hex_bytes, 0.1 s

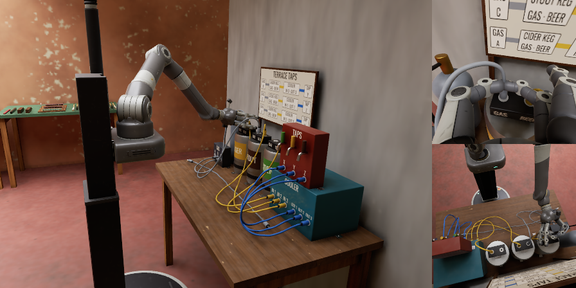R 185 374 1831, 85 23 48, 50 -3 -87, 0, tips 0 -10 157, 30 95 176, 0 7 160, -30 100 173. Base. Camera 696, 0 28 96, 100 -2 0

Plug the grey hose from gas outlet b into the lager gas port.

7EC8057FB800800800FFF800800800800800800800800800800800800800800800
